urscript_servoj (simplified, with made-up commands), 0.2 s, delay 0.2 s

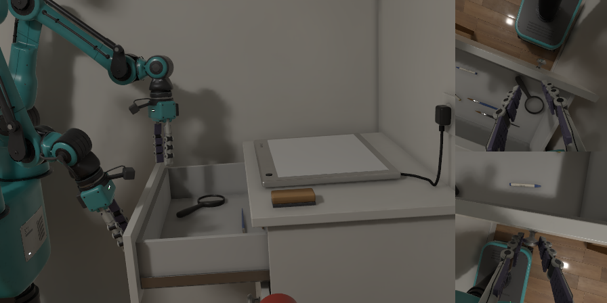R joints 21 21 164 17 76 159, 416 -247 62, 33 17 -93, 0 -98 -18, 33. L joints -9 17 128 6 91 43, 478 81 166, -4 -9 -99, -55 83 -5, 45. Torso joints 22. Camera 688 -1454 567, -2 97 -25, 100 0 -7
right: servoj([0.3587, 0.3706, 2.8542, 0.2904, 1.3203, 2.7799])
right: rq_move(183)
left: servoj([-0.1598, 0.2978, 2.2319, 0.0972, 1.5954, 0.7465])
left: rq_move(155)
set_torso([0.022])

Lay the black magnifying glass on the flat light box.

right: servoj([0.3527, 0.3696, 2.8525, 0.2760, 1.3320, 2.7811])
right: rq_move(204)
left: servoj([-0.0692, 0.6388, 2.2921, 0.2491, 1.7358, 0.9215])
